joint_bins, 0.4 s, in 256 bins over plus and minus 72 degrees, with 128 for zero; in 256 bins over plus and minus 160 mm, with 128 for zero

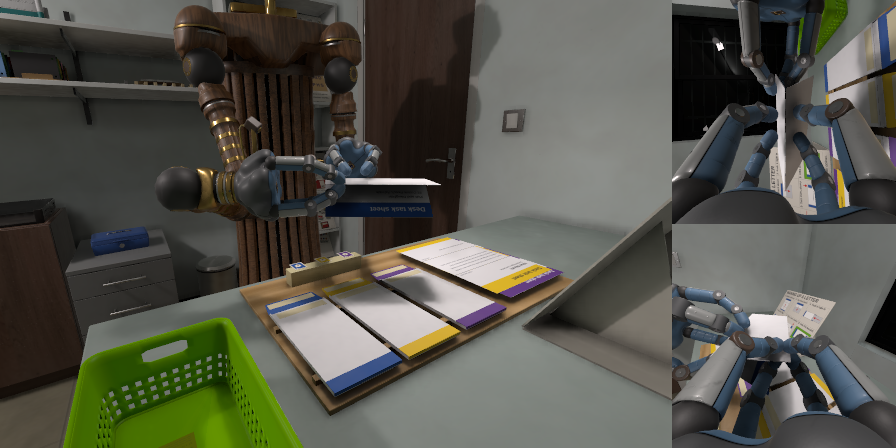R joints -27 26 49 91 72 -94 57, 764 -57 246, 34 94 1, 73 -26 -63, 4, tips 0 -13 176, 10 0 176, 0 10 176, -10 0 175. L joints -59 -5 36 127 -2 -41 52, 698 10 243, 92 -35 -15, -36 -65 -68, 39, tips 0 32 179, 25 0 179, 0 -27 179, -34 0 179. Torso joints 393. Base. Camera 1309 -275 330, -90 35 -26, 37 93 -2

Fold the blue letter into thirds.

128 128 128 128 128 128 128 0 128 128 128 128 128 128 128 128 128 128 128 128 128 128 128 128 128 128 128 42 128 128 128 123 128 128 128 133 128 128 128 128 128 128 128 128
